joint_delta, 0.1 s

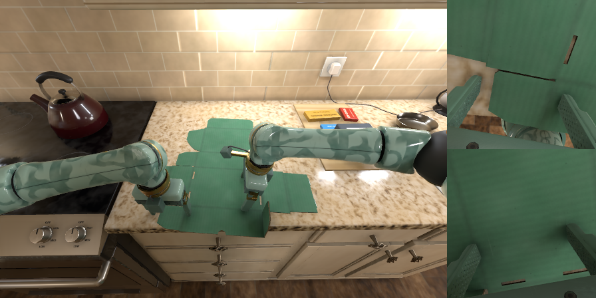R joints 82 28 -97 100 101 -82 10, 439 -64 17, 2 17 -98, 100 -6 1, 100. L joints 67 42 -82 118 100 -104 103, 375 146 16, -1 -7 -100, -7 -100 7, 90. Torso joints 386. Base. Head 0 46. Camera 130 0 511, 70 0 -72, 0 -100 0

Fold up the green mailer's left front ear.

R490498498492487508496501 L498491500496500504502501 B500500500
